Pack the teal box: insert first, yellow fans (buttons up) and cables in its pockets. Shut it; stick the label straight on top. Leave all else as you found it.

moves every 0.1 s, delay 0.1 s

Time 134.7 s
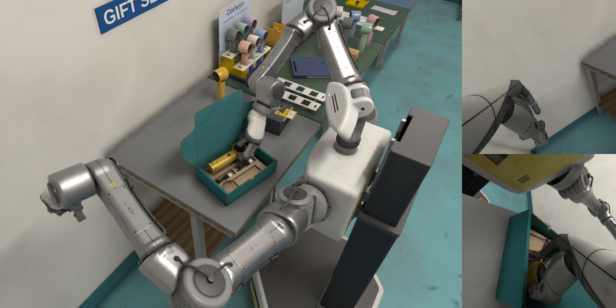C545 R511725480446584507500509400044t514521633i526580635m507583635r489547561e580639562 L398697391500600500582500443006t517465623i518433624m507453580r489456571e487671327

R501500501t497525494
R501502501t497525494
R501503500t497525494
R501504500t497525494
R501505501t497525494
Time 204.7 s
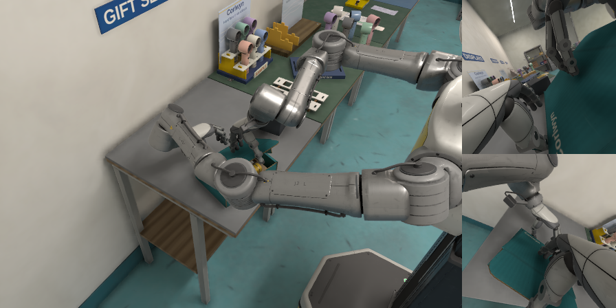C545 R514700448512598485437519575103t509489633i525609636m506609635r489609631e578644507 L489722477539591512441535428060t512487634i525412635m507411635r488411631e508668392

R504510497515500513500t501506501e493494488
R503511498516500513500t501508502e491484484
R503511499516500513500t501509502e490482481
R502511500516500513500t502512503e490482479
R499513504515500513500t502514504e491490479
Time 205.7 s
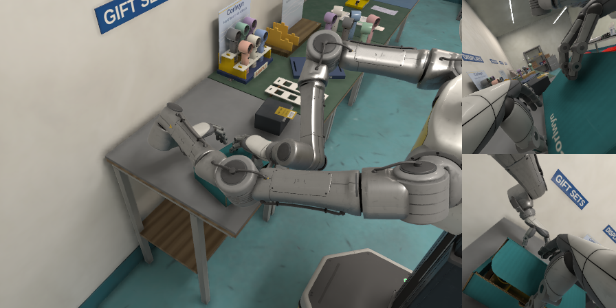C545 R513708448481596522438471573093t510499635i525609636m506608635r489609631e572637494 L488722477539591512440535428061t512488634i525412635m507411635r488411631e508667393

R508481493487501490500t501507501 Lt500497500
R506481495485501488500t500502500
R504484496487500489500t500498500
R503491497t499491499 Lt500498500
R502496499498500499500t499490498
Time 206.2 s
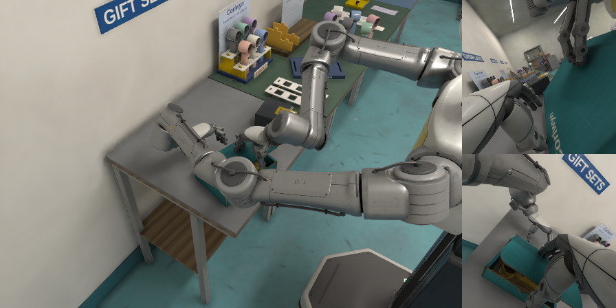C545 R516701445498600502436497577090t511503636i525609636m506609635r489609631e575634501 L489723477539591512440535428059t513487634i525412635m507411635r488411631e508667392

Rt499492498e500497499
hold
hold
R501497502497500497500t500502500i500497500m500497500r500498500
R501495503493499494500t501505500i500495500m500495500r500495500
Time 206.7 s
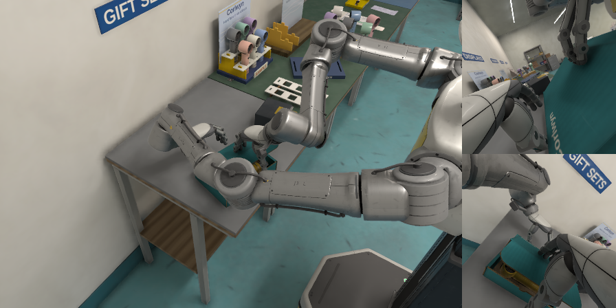C545 R516700445500600500436500577098t509494634i525608636m506608635r489609631e575633502 L489723477539591512440535428059t513486634i525412635m507411635r488411631e508667392

R500493505490499491500t501505500m500495500
R499491506487499489500t501505500i500501500m501500500r500495500
R498491507486499489500t500506501i500497501m500498500r500496500 Lt500500501
R496493509486499489500t500508501i500494501m500496500r500498500
R494498511487500489500t500508501i500493501
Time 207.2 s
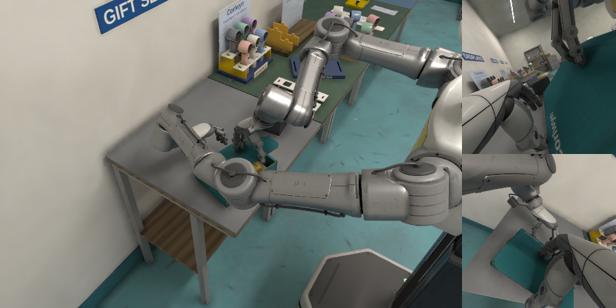C545 R516697447519596478437529572084t511504635i525603636m507604635r489602631e579634509 L489723477539591512440535428059t512486635i525412635m507411635r488411631e508667392

R492501512490500491500t500507500i500494500m500497500 Lt500500499
R493506510497500498500t500507500i500495500m500497500
R496509507504500504500t499493499i500503499m500500501
R500509502509500509500i500505499m500501500 Lt500501500
R503509498513500511500t499490499m500501500
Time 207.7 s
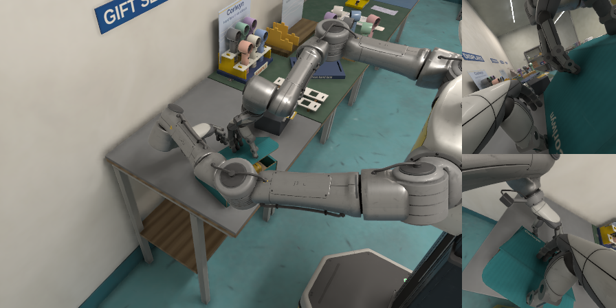C545 R512699451522594474438534571077t511506635i525599636m507601636r489602631e580637511 L489723477539591512440535428059t513486634i525412635m507411635r488411631e508668392

R504510497514500512500t499494499e495498491
R504512498514500512500 Lt500501500e502499507
R502515500514500512500i500499500
R500516501513500512500
R499518504510500509500t500502500
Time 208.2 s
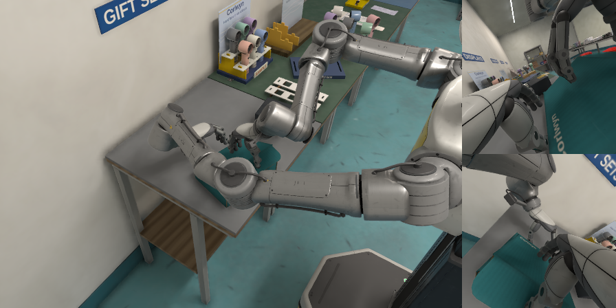C545 R512707451499600501434499575089t510497633i525601635m507601635r489602631e576637505 L489722477539591512440535428060t512487634i525412635m507411635r488411631e508667392

R496516506507500506500t501504501
R495514509
R495511508t501506501
R497505506499500500500t501508501
R500502503t501509501
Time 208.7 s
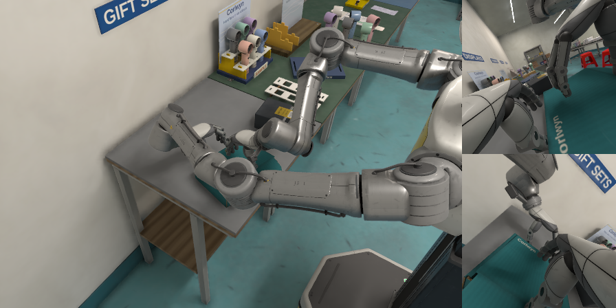C545 R509713455494600506435492575088t510497633i525601635m507601635r489602631e576641504 L489723477539591512440535428060t512487634i525412635m507411635r488411631e508667392

Rt501508501
hold
R501499501500500500500t501504501i500502500m500502500r500502500
R499496503495500496500t500500501i500505500m500505500r500505500
R497493505490500491500t499496501i500507500m500507500r500507500
R496491506487500489500t499493500
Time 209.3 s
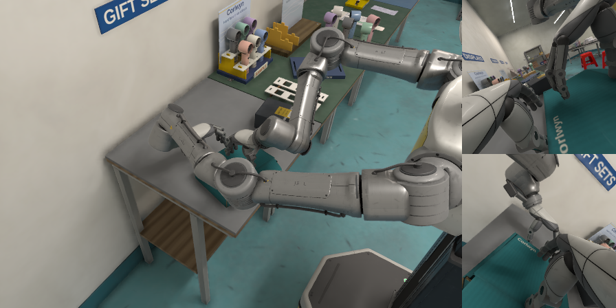C545 R509713455499600501434499575087t510501635i525605635m507604635r489605632e577641507 L489723477539591512440535428060t512487634i525412635m507411635r488411631e508667392

R497490505486500488500t499493499
R498489504486500488500t499495499
R500487501486500489500t500498499e503495506
R504484497487500490500e502495504
R508482493489500491500e501496502 Le502498508
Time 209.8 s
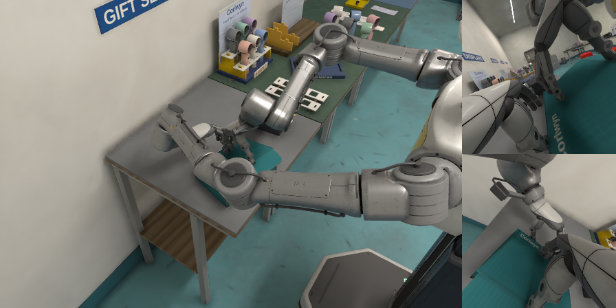C545 R508707456521595476438532571099t509493634i525608635m507608635r489609631e580639511 L489723477539591512441535428060t512487634i525412635m507411635r488411631e508667392

R512484489495500496500
R514487485501500500500 Lt500499500
R513489486503500502500
R511492489502500502500
R507496495501500501500
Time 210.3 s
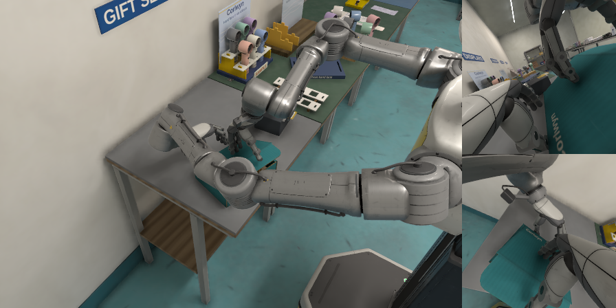C545 R514700449524593472439537570099t509494633i525608635m507608635r489609631e580635510 L489722477539591512441535428060t512487634i525412635m507411635r488411631e508667392

hold
hold
R501499500
R502499499501500501500
R506500494506500505500
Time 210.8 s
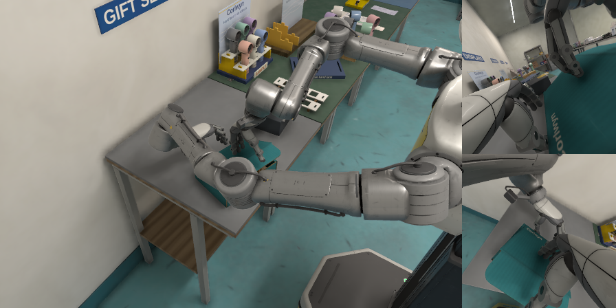C545 R514700448524593472439536570099t509494633i525608635m507608635r489609631e580635510 L489723477539591512440535428059t512487634i525412635m507411635r488411631e508667392

R510502490512500510500
R511504489514501513500
R509507490514501513500
R505510495513500511500 Lt500501500
R501510500511500509500e493501486
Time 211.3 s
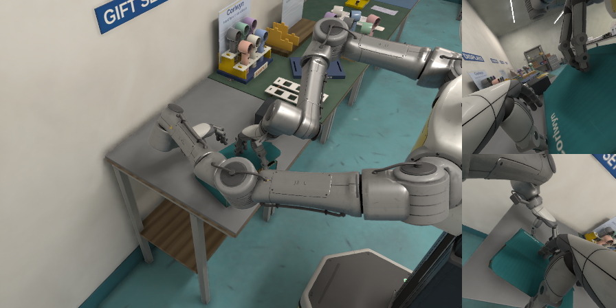C545 R517703445505600493435508576099t509494633i525608635m507608635r489609631e577634505 L489723477539591512440535428059t512487634i525412635m507411635r488411631e508667392

R498508504507500506500
R497505506504500503500
R496504508506500505500
R496503507510500508500
R497501505508500507500
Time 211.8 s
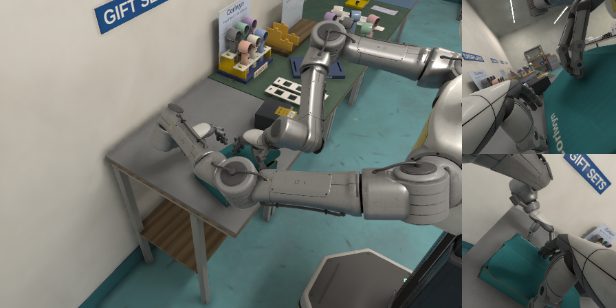C545 R515707448494600507435490576102t509491633i525608635m507608635r489609631e575634501 L489723477539591512440535428060t512487634i525412635m507411635r488411631e508667392

Rt501504502
Rt501506502
Rt501508502
Rt501509502
Rt501508502
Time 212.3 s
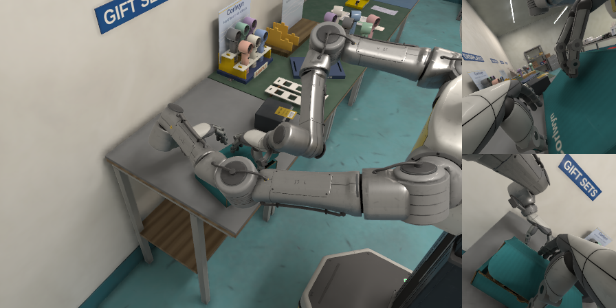C545 R514707449489599512436484575102t509490633i525608635m507608635r489609631e574634499 L489722477539591512440535428060t512487634i525412635m507411635r488411631e508667392

R500500502t501508502
R498505505503499502500
R495509509505499504500t501508502 Lt500499500
R493510511504499504500
R492509512502500502500t501508502
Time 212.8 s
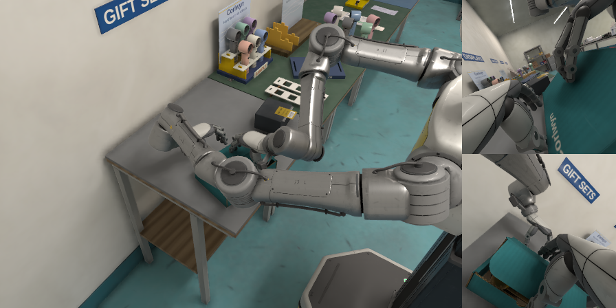C545 R512709451486598517436478573100t509492633i525608635m507608635r489609631e573635498 L489722477539591512440535428060t512487634i525412635m507411635r488411631e508667392

R492509513e501503502
R494506510499500500500
R500499503498500499500
R506493496
R510489490
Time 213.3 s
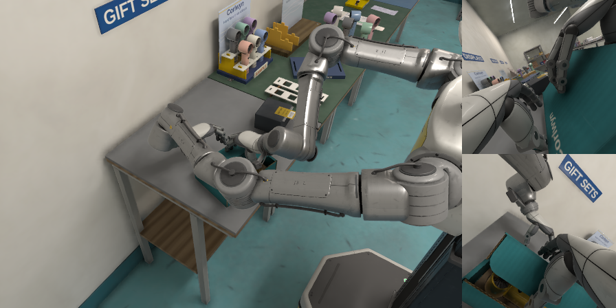C545 R510712454486598516436479573096t510496634i525608635m507608635r489609631e574636500 L489723477539591512440535428060t512487634i525412635m507411635r488411631e508667392

R511486488498500499500t500503500
R511484489494500495500t500502500
R510483491491500492500t500500499
R509482492490500491500t500499500
R508483493490500492500t499496499
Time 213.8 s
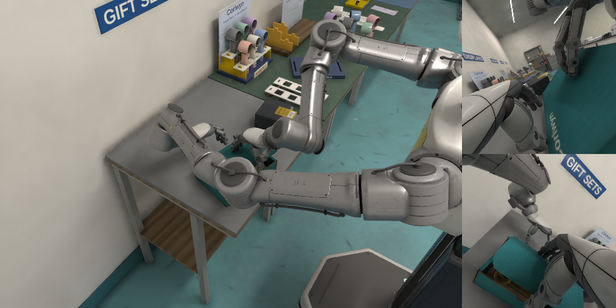C545 R515704448495600505434493575094t510498634i525608635m507608635r489609631e575632502 L489723477539591512440535428060t512487634i525412635m507411635r488411631e508667392

R505489495494500495500t499496500
R502495498498500498500
hold
R502499500
R502499501i500498500m500498500r500498500
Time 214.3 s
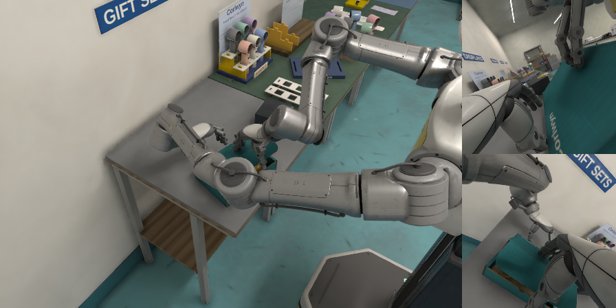C545 R516701446500600500434500575098t509494634i525608635m507608635r489609631e576631503 L489723477539591512440535428060t512487634i525412635m507411635r488411631e508667392

R502496502501500501500t500503500i500495500m500495500r500496500e501497502
R501494503500499500500i500495500r500495500e502494503
R499494505494499495500i500495500m500495500r500495500
R496496508489500491500t500502499
R492500512488500490500t500502499i500499500r500498500
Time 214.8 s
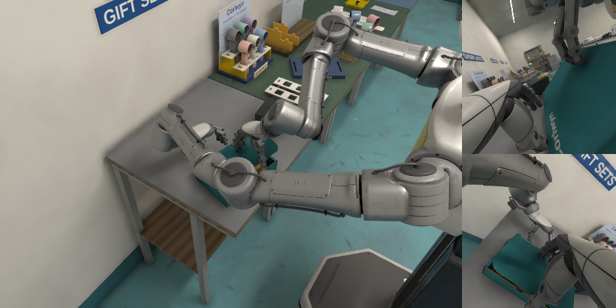C545 R516699448504600495434507575089t510497634i525602635m507602635r489603631e577630505 L489722477539591512440535428060t512487634i525412635m507411635r488411631e508667392

R490505513492500493500t500503500
R494510508501500501500i500498500m500499500 Lt500500501
R500513502509500508500t500502500i501500500
R502516500513500512500i501500500
R501518501513500512500t501503500i500501500
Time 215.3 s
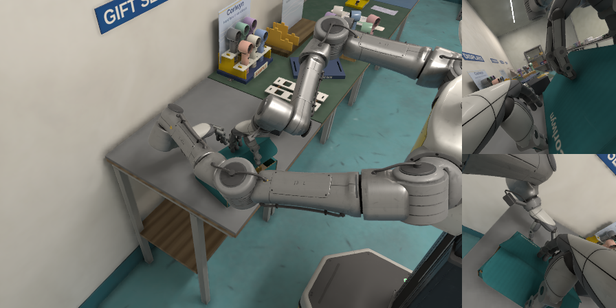C545 R512704451505600494434508574086t510498634i525600635m507601635r489602631e578633507 L489722477539591512440535428060t512487635i525412635m507411635r488411631e508667392

R499518504511500510500t501504500e494508490 Lt500500499
R496516506507500506500
R495513508t501506501
R495510508500500500500
R497505506499500500500t501506501
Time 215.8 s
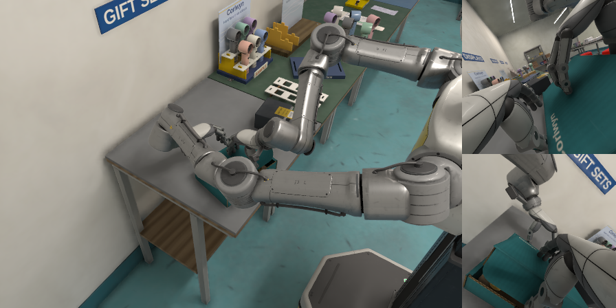C545 R510713454494600507434491574087t510498633i525601635m507601635r489602631e576637503 L489723477539591512440535428059t512487634i525412635m507411635r488411631e508667392

Lt500501500
Rt501508501m500501500
Rt501509501
Rt501510501
R502502500502500502500
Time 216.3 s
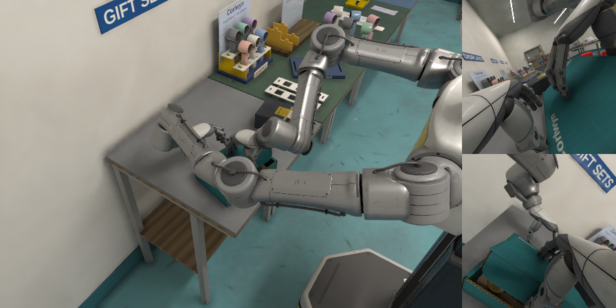C545 R509713455494600506434491574087t510499633i525601635m507602635r489602631e576638504 L489723477539591512440535428060t512487634i525412635m507411635r488411631e508667392

R502504499503500503500t501509501
R503506498504500504500t501509501m500499500
R503505498504500504500
R504504498504500503500
R504503497503500502500
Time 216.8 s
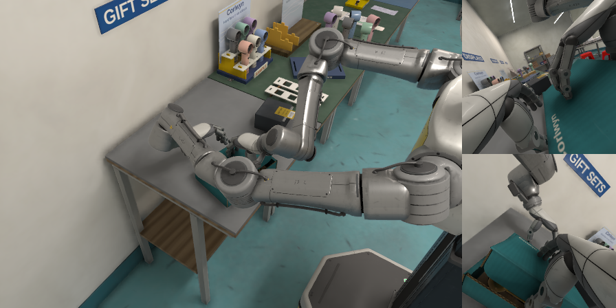C545 R510716454489599512434483574085t511501634i525602635m507602635r489602631e575640502 L489722477539591512440535428060t512487634i525412635m507411635r488411631e508667392

R505502496502500502500
R505502496i500498500m500497500
R505502496
R505503496499500499500t501505501
R505505497497500497500i500496501m500494501e499501499
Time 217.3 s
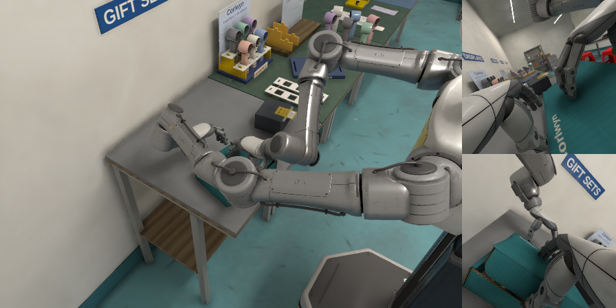C545 R512717452486598515435480573086t511503634i525604635m507605635r489602631e574642500 L489723477539591512440535428060t512487634i525412635m507411635r488411631e508667392

R504506497496500496500t501504501e501502502
R503506498496500496500i500495501m499491501e501504502
R504506498495500496500i500495501m500497501r500497500 Le502501506
R504505498495500496500t500508500i499493501m500496500r500496500
R504506498496500496500t500515499i499490500m500494500
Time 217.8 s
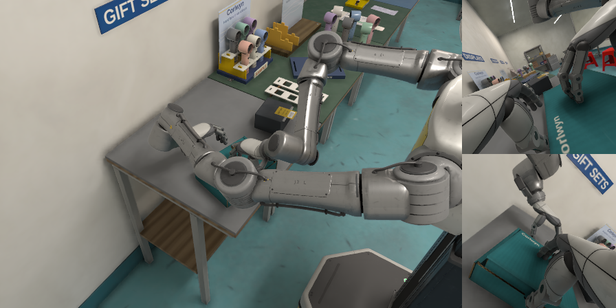C545 R513719451491599510434487574081t511506635i525600636m507606636r489600631e574642500 L489723477539591512441535428060t512487634i525412635m507411635r488411631e508667392

R503506498496500497500t500518499i499489500m500492500
R503508498496500497500t500514499r500499500
R503507499t500509499i500491500r500497500
Rt499505499i500493500m500493500 Lt500499500
Rt499502499i500495500m500493500r500495500
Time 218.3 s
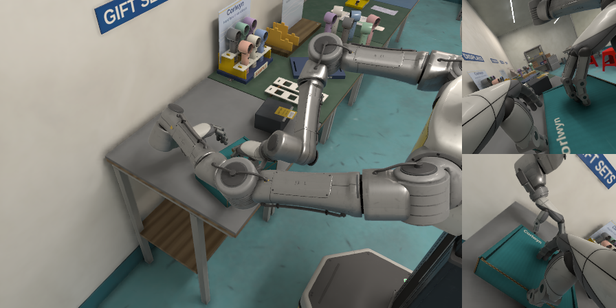C545 R513721451494600507434491574068t513514634i524594635m507602635r489597631e575644501 L489723477539591512441535428060t512488634i525412635m507411635r488411631e508667392

Rt500501500r500494500
R502502500t500501500 Lt500501500i500498500m500499500r500498500
R502496500t499498500i500500501m500497500r500500501 Lt499504500i500496500m500496500r500496500
R502486500t498491500i500506500m500502500r500509500
R503469506499499499500t498485500i500512500m500507500r500514500e504479511
